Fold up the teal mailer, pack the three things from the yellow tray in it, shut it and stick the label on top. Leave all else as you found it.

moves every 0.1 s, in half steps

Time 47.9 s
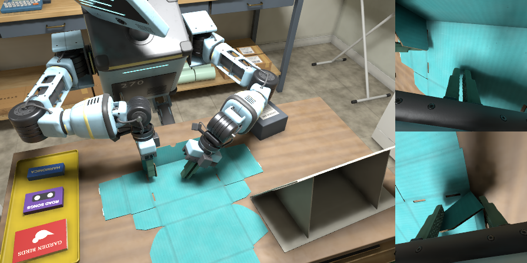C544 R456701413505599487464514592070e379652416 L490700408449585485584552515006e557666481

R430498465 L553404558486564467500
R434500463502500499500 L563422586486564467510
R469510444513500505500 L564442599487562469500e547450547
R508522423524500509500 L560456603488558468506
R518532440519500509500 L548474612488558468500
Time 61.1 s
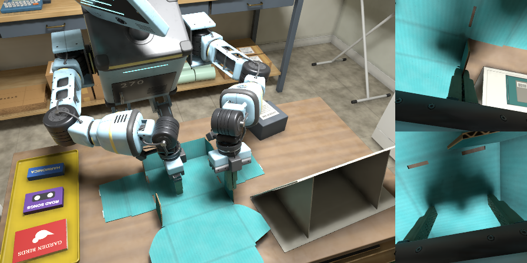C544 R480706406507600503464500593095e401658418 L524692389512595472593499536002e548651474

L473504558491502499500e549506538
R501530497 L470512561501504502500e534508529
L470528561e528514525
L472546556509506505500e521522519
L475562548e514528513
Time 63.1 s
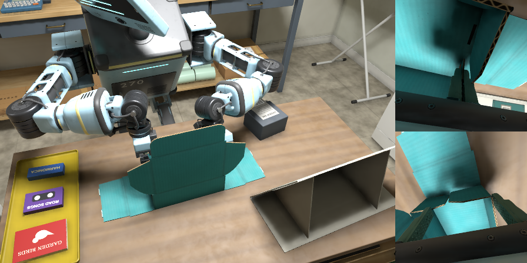C544 R459691405506598484476517595110e380648416 L516701409514592462594500535002e561657485

R508520479
R505528491
R503520497
R501514497
Re500496500
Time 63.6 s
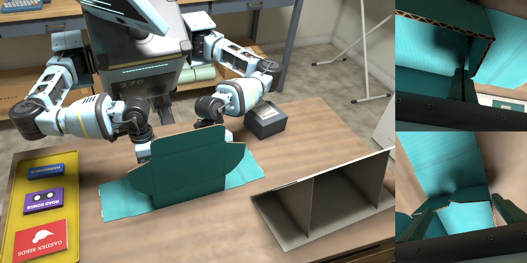C544 R460693403507598483476518595110e380650416 L516701409514592462594500535002e561657485

hold
hold
R501504497 L507514501505502502540
R501498497 L510510502505504502524
R502496499 L505520507
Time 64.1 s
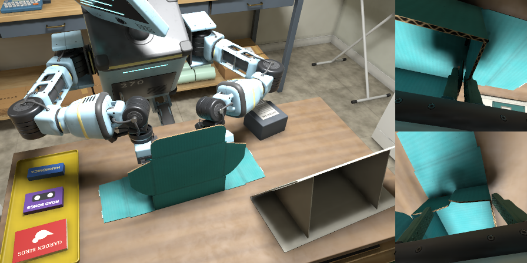C544 R460693402507598483476518595110e380649416 L517702410513592463594500533019e562657485

L494522511503500501495
L491522510
L495512504500500500486
hold
L498502501
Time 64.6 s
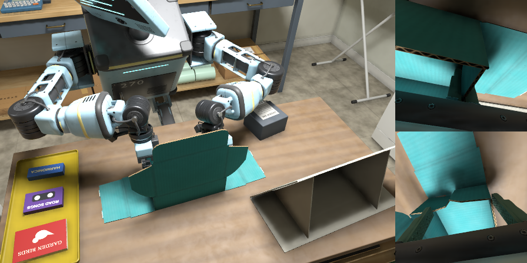C544 R460693403506598483476518595110e380648416 L516706411513592464594500533003e562660486

hold
L498504501
L498508501
R500496500 L498512501
R499462503500502500500
R494428496500510500460
R462446466505542496460
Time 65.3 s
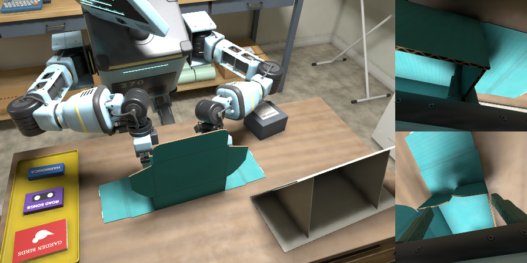C544 R459684402506598483479518596102e381645416 L515706411513592464594500533003e562660486

R428486433507576491460
R409514420509592490460e431510506
R407528427509594490460e430516509
R410550443508594488460e430528510 Le500500500
R412572457508596488460e430538515
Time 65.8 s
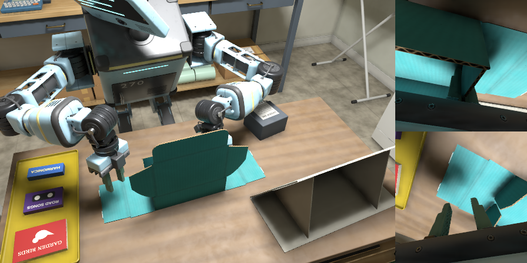C544 R436689385504599487558508581030e364648418 L515706411513592464594500533003e562659486

R414580467509596490470e434540518
R421580473507588491500e443538518 L500512500
R452550484504554494500
hold
R502500499
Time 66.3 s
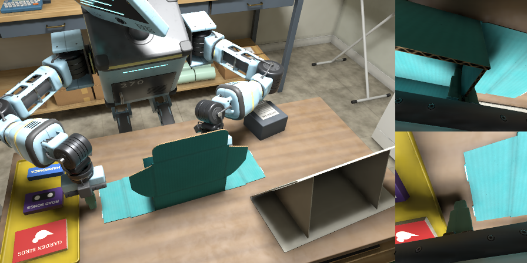C544 R420704379504599490594500533000e352656422 L515706411513592464594500533003e562659486

hold
R501500497500500500500
hold
R502508499
R506524499499500503500
R514526503
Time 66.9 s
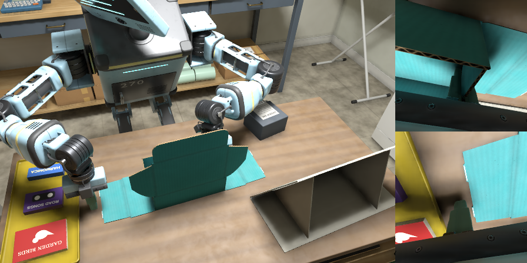C544 R421705379504599490594500533000e352657422 L515706411513592464594500533003e562659486

R522514506499500503500
R522504506
R518504505
R512496503501498497500
R512484503503498492500
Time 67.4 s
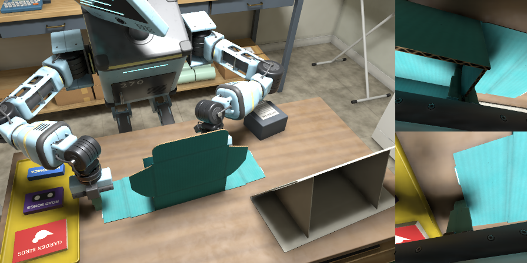C544 R424707380501599489594502533000e355657421 L515706411513592464594500533003e562659486

R513472505505498487500
R516470506507498482500
R520468507509496476500
R527468508509496475500
R525476509507498480500
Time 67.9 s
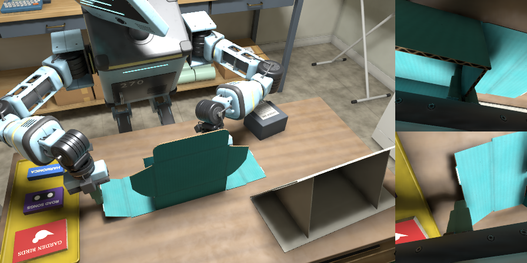C544 R426699381515599494593488534000e352656422 L516706411513592464594500533003e562659486

R518490507504498489500
hold
hold
hold
R525496509507496482500
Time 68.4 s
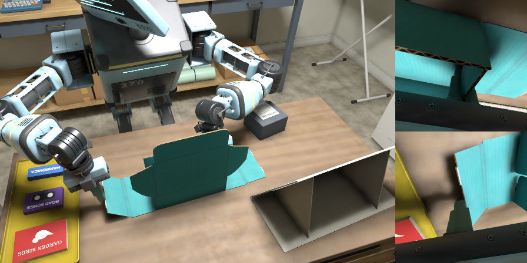C544 R428696381521598496592482534000e352656422 L516706412513592464594500533003e562659486

R546490515514494466500e493510503
R554494520515494463500
R551494517514496466500
R533510512508498479500
R517528504
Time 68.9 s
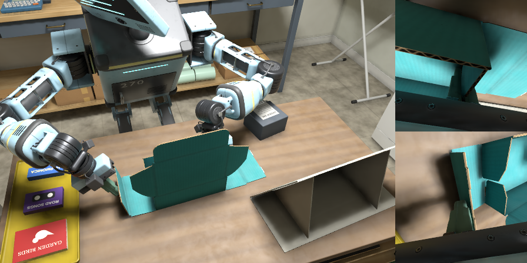C544 R440695385547588506582454534000e350661423 L516706412513592464594500533003e562659486

R506540499498500510500
R500542500492502523500
R500542500485504541500
R500540500482506554500
R507530501484504548500
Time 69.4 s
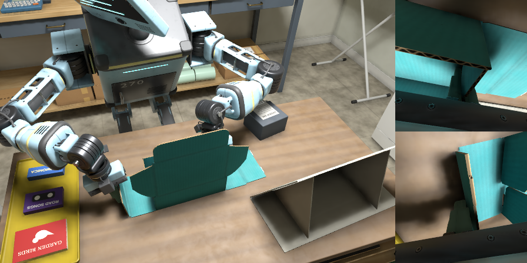C544 R440705386521598497592481534000e359660420 L516706412513592464594500533003e562659486

R510516502485504537500
R510508502492502521500
R512504503
R512492503502500499500e508490499
R512480503503498492500e494486501
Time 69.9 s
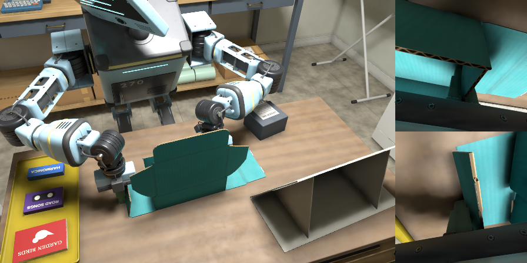C544 R441706386504599491594500533000e367657417 L516706412513592464594500533003e562659486

R515472504504498483500
R519470505503498477500
R527468506501496471500
R535470506497494468500
R545472509498492460500
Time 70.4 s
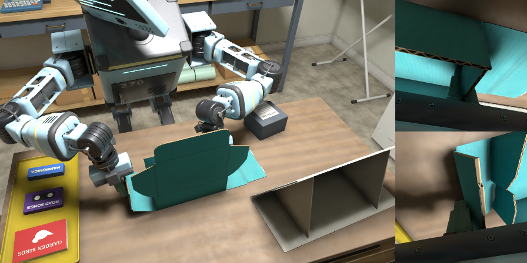C544 R444697386524597491592481535000e361656419 L516706412513592464594500534003e562659486

R555474511498488451512
R549482507501484443500
R529474496503482440529
R520468491500484444500
R525470493497488453522e478528514
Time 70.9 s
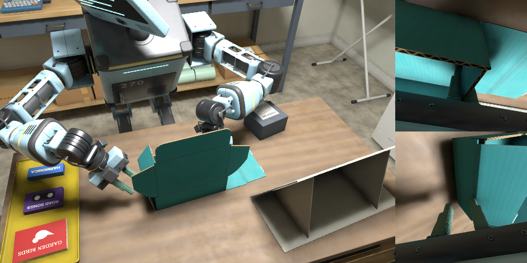C544 R454689387569573498565440546032e350666423 L516706411512592464594501534003e562659486

R532484499498492475500
R535494505498498494506
R537504510493506514500
R533508510489512524500
R519508505491510519500
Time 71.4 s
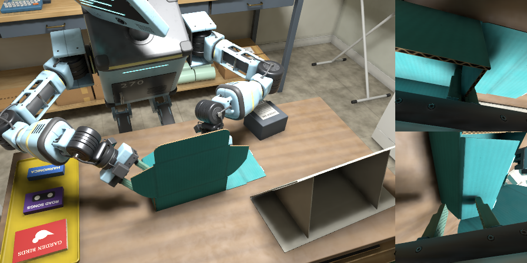C544 R463688389570571493565442549052e356665421 L516706411513592464594500534003e562659486

hold
hold
hold
R510506498485510526494
R519508498470520548489
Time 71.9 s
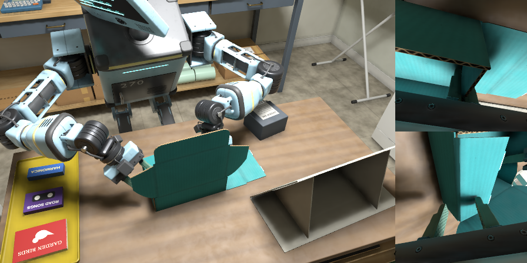C544 R465689389561578486573452549046e360662420 L515706411513592464594500534003e562659486

R521514498467524549500
R514528496470526541497
R507536495472526536500e570474491
R504540494474522531492
R501536491480512515500
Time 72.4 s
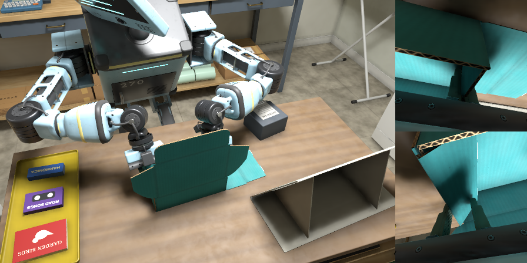C544 R467694388521585451593498536032e379652416 L516706411513592464594500534003e562659486

R501534493487502501490
R496524491492500497484
R496518495497500497490
R493516494499500498490
R493514494500500500491
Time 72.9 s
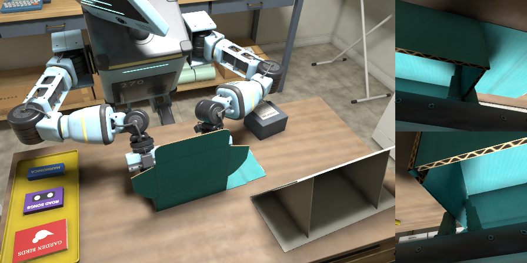C544 R465697386521580444594500535016e377654416 L516706411513592464594500534003e562659486

R496512495501500502492
R498512496503500501493
R498522496503502501493
R498534496
R501544497
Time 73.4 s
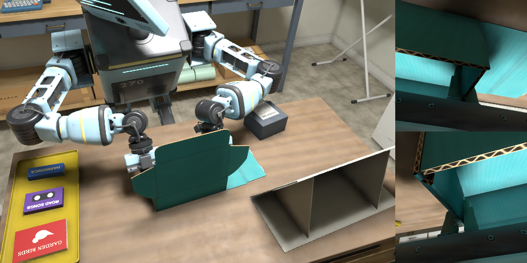C544 R465697386522580444594499535009e376655416 L516706411513592464594500534003e562659486

R501556497
R501558497
R502552499506500504500
R502546499508500503509
hold
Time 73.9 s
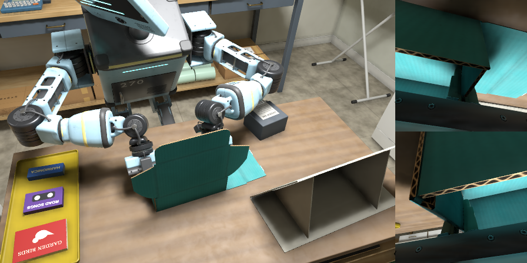C544 R465700386522579443594500535009e376657416 L516706412513592464594500534003e562659485

R503528497504500500500
hold
hold
hold
hold
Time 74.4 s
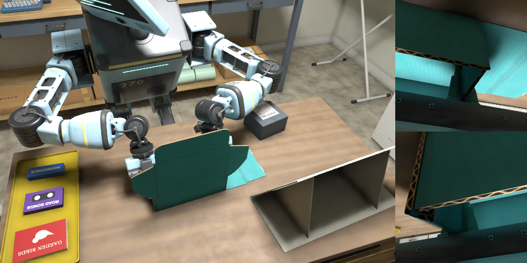C544 R464702386520581445594500535010e377658416 L516706412513592464594500534003e562659486

hold
R500528496497500503504 L503504501501500502531
R497532497495500509500e506502499 L507490501501498502500
R497536497495500509500 L509452501
R497540497 L510412498503500501507
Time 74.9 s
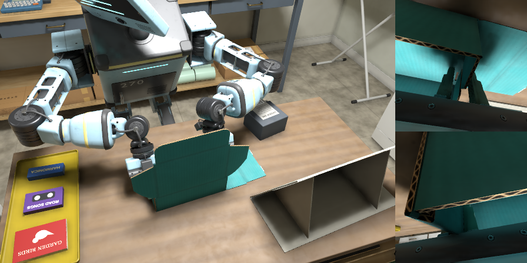C544 R464702386519581445594502535009e377656416 L517701412513592464594500535033e562657486

R496544495495500509500 L526400500508500503500
R494546496496500511511 L553410506515500504486
R494548496494500511500 L584458523518500505500e528470536
R496544495493502509500 L605508537518500507492
L610550542518500507500
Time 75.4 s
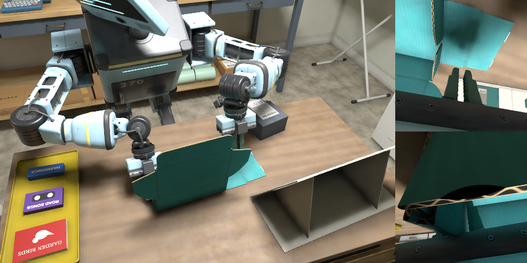C544 R464703387515582445593506535020e379656416 L534685418509597476594500535008e568649493

L600574540518500505492
R498542494492500501500 L592584537518500505500
R499538494491500499510 L584582533516500506500
R503524497494500492500 L552554519
R506510498497502484500
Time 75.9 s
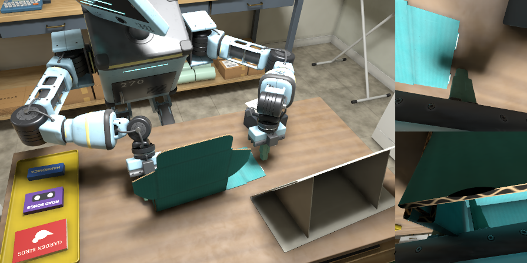C544 R464703387516583446593505536030e378656416 L556704428503599489594501535000e576658506

R505508496497502488500 L501500497502500499500
hold
R500510496
hold
R501512497497500499479 L499504498
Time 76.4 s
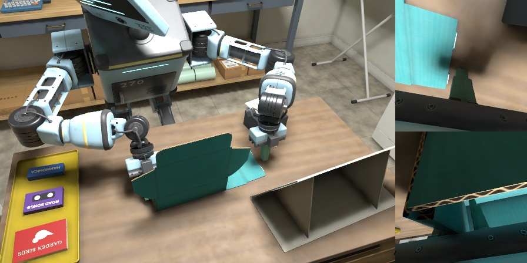C544 R464703387520582446594500535030e377657416 L556704427504599490594500535000e576658506

R501516497 L495518498501498497500e499498498
R501520497 L489528496
L482520493
L479510492
L482504493500500500500
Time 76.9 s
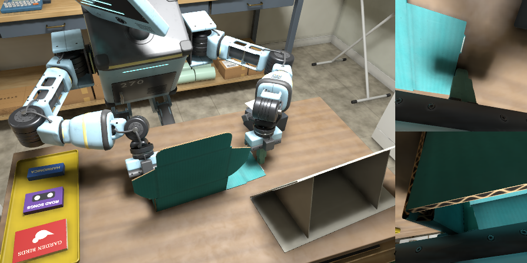C544 R464703387520581446594500535010e377657416 L553707426505599490593499536000e575658504

L487500495
L489490494500502504500
R501520497 L487478495498502510500
L484472494494502516500
L481470491492504521500
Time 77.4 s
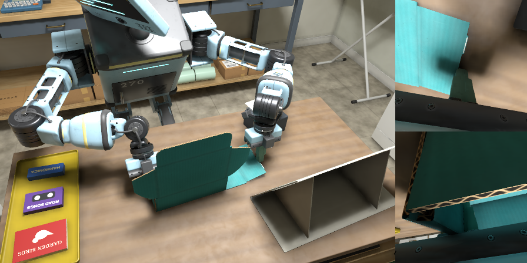C544 R464703387520581446594500535010e376657416 L552703426501599489593503536000e575657504

L476468489491504524500
L473470488491504524500
L478484490495504518500
hold
hold
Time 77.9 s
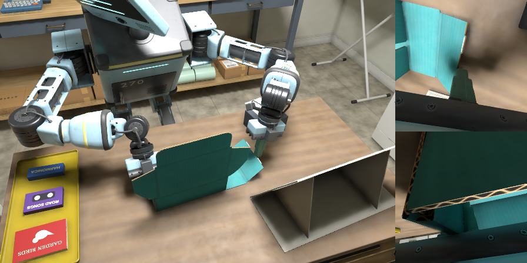C544 R464703387520581446594500535010e376657416 L549696425487598483593518533000e576657506

hold
L474498490495502518500
L455492482488504533500
L443496479486504539500
L445502478487504536500e501520502
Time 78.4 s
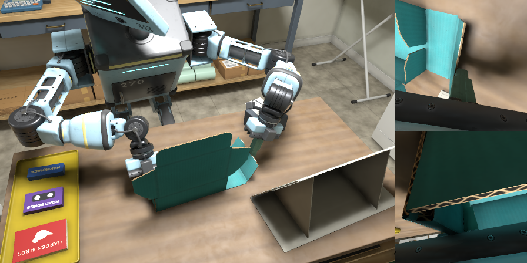C544 R464703387520581446594500535010e376657416 L542695422468592477588537529000e576660507

L467510484492502521500
L486528493
L494538496503500492500
L499542498510498478500
L502542499516496461500
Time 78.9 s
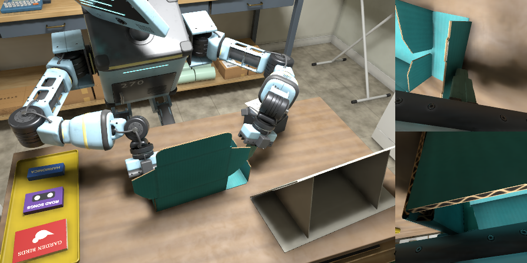C544 R464703387520582446594500535010e376658416 L537701421467592477587539529000e576662506

L502540499521494447500
L494530496520494450500
L490518491514496461500
L491508493508498479500
L489502494
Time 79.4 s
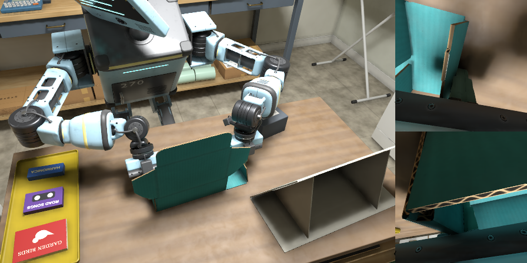C544 R464703387520582446594500535010e376658416 L537707421503599489593501536000e569659494

L491492493499500503500
L491478493497502508500e505486507
L487470490491502515500
L483470490487502521500
L477472486483504522500
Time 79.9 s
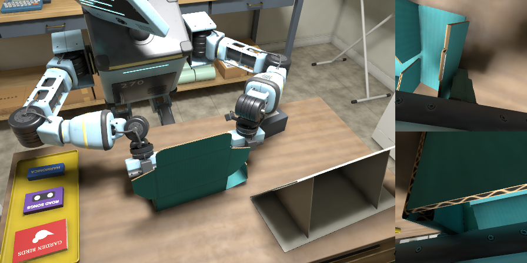C544 R464703387520582446594500535010e376658416 L536701420495599485593510535000e571657496

L470470480477506523500
L458470474471508528500
L451474471468510536512
L456480473465516545500
L477478477462518549532
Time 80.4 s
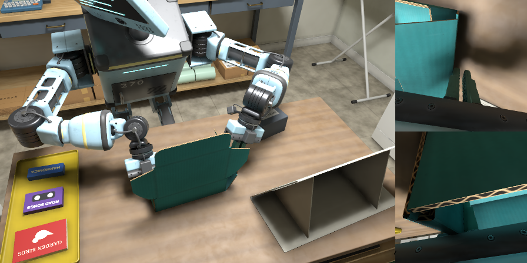C544 R464703386520582446594500534010e376658416 L526693415465586463587544520012e575662504

R504520500497498499500 L489470479462516543500
L486470478469512533522e506524524
R502520499 L477482477482508519500e496514502
L472496480494502502506e490504482
L466506482504494485500e489486470
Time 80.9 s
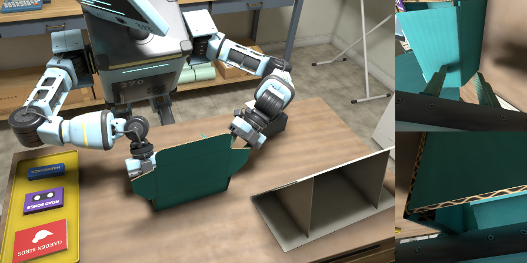C544 R464703386520582446594500534010e377657416 L522687410442565450575566500052e575669508

L470508485508488473500
L483506490505490481500
L494506496501496493500
hold
L501504497
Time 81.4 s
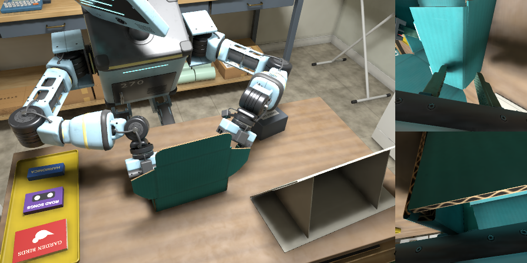C544 R464703386520582446594500534010e377657416 L517688408455573449583556507052e574665503

hold
L501502497501500497493
L493504494505490476500
L485506491509480450493
L486512488508474442500
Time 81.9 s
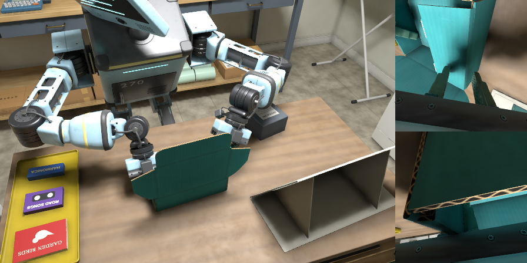C544 R464703386520582446594500534010e377657416 L515688407473581449591539514041e571660497

L491524489506474447497
L498534490504476453500
L501540493501478458492
L505540491496484471500e475498472
L501536493493494488484
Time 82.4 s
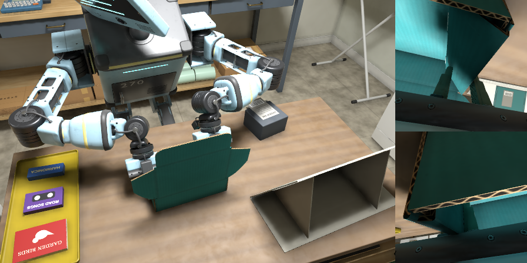C544 R464703386520582446594500534010e377657416 L515695405519584449594500535031e561655485

L507526495492500497500
L506522498494502501490
L508522499498500501490
L508520499503500501491
L506516498503500501492
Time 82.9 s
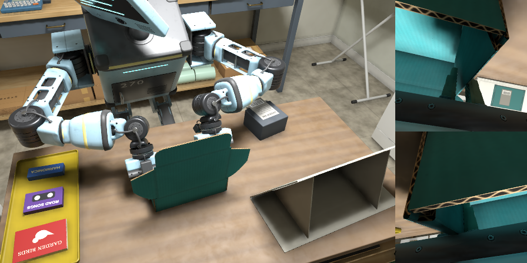C544 R464703386520582446594500534010e377658416 L517696406520580444594500535015e563656487

L506514498503500501493
L506522498502498499493
L506534498
L503546497
L502556495504500500500
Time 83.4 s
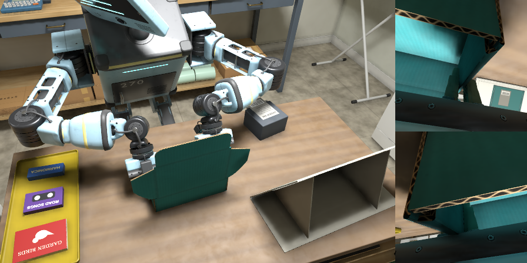C544 R464703386520582446594500534010e377658416 L518697406521579443594500535010e564657487

L500556496
L499548498
hold
hold
hold
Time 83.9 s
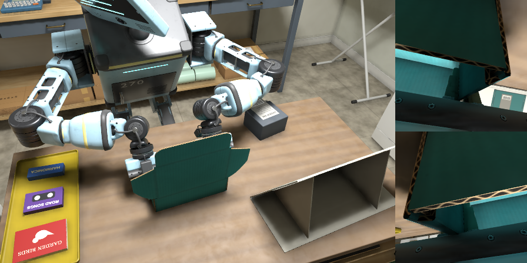C544 R464703386520582446594500534010e377658416 L518701406522579442594500535009e564659487

L499532498
hold
hold
L503536501507500497497
L505540502510500493500
